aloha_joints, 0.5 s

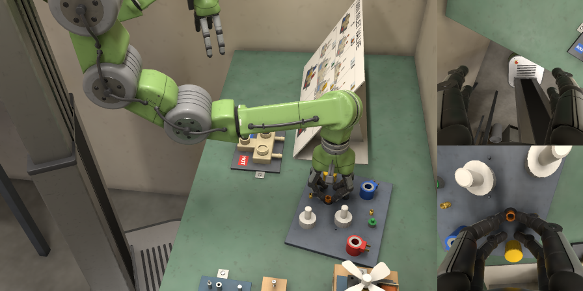R joints 15 0 38 57 141 117 -25, 505 -315 28, 0 0 -100, -87 50 0, 12, tips 18 -13 148, 18 15 147, -18 13 147, -18 -13 147. L joints 2 -56 85 85 115 154 -157, 349 205 190, 0 0 -100, 0 -100 0, 126, tips 18 74 147, 18 -74 147, -18 -74 147, -18 74 147. Torso joints 832. Base. Camera 136 -987 908, 12 72 -69, 96 -25 -9
[0.030, -0.971, 1.490, 1.490, 2.000, 2.690, -2.742, 1.00, 0.018, 0.074, 0.147, 0.018, -0.074, 0.147, -0.018, -0.074, 0.147, -0.018, 0.074, 0.147, 0.269, 0.002, 0.659, 0.997, 2.462, 2.034, -0.431, 0.09, 0.018, -0.013, 0.148, 0.018, 0.015, 0.147, -0.018, 0.013, 0.147, -0.018, -0.013, 0.147, 0.832, 0.000, 0.000, 0.000]

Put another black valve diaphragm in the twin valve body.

[0.030, -0.970, 1.490, 1.490, 2.000, 2.690, -2.742, 1.00, 0.018, 0.074, 0.147, 0.018, -0.074, 0.147, -0.018, -0.074, 0.147, -0.018, 0.074, 0.147, 0.270, 0.002, 0.659, 0.996, 2.462, 2.034, -0.431, 0.00, 0.018, -0.010, 0.146, 0.018, 0.011, 0.146, -0.018, 0.007, 0.146, -0.018, -0.006, 0.146, 0.832, 0.000, 0.000, 0.000]
